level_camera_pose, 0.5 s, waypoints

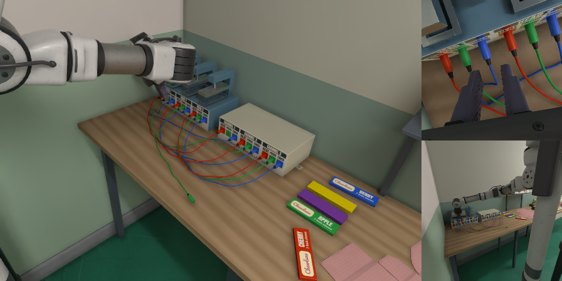R -148 545 1056, 28 93 23, 62 1 -79, 23. Base. Camera 631, 4 58 82, 100 -6 0
R463636514528593523562501421023 B500500500

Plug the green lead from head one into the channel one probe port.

R475636475535594504509501400023
